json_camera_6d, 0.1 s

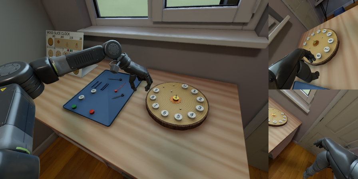R 440 105 -26, 10 75 65, 47 -61 64, 96, tips 15 -12 123, 21 106 124, 4 106 125, -13 107 122, -28 104 102. L 31 -6 586, 10 75 65, -100 9 4, 39, tips 15 -20 124, 24 -74 125, 6 -74 125, -10 -40 66, -22 -39 60. Base. Head 29 30. Camera 467, -10 -76 -65
{"right": {"position": [0.440, 0.105, -0.026], "rotation": [-0.877, -0.246, 0.413, 0.471, -0.610, 0.636], "gripper": 0.096, "thumb": [0.015, -0.012, 0.123], "index": [0.021, 0.106, 0.124], "middle": [0.004, 0.106, 0.125], "ring": [-0.013, 0.107, 0.122], "little": [-0.028, 0.104, 0.102]}, "left": {"position": [0.031, -0.006, 0.586], "rotation": [0.026, 0.651, -0.759, -0.995, 0.089, 0.042], "gripper": 0.039, "thumb": [0.015, -0.020, 0.124], "index": [0.024, -0.074, 0.125], "middle": [0.006, -0.074, 0.125], "ring": [-0.010, -0.040, 0.066], "little": [-0.022, -0.039, 0.060]}, "base": [0.000, 0.000, 0.000], "head": [0.501, 0.531]}

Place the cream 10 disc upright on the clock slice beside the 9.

{"right": {"position": [0.439, 0.105, -0.026], "rotation": [-0.877, -0.246, 0.413, 0.471, -0.611, 0.636], "gripper": 0.096, "thumb": [0.015, -0.012, 0.123], "index": [0.021, 0.106, 0.124], "middle": [0.004, 0.106, 0.125], "ring": [-0.013, 0.107, 0.122], "little": [-0.028, 0.104, 0.102]}, "left": {"position": [-0.008, -0.015, 0.597], "rotation": [0.402, 0.568, -0.719, -0.911, 0.327, -0.251], "gripper": 0.039, "thumb": [0.015, -0.019, 0.124], "index": [0.023, -0.074, 0.125], "middle": [0.006, -0.074, 0.125], "ring": [-0.010, -0.040, 0.066], "little": [-0.021, -0.039, 0.060]}, "base": [0.000, 0.000, 0.000], "head": [0.499, 0.531]}
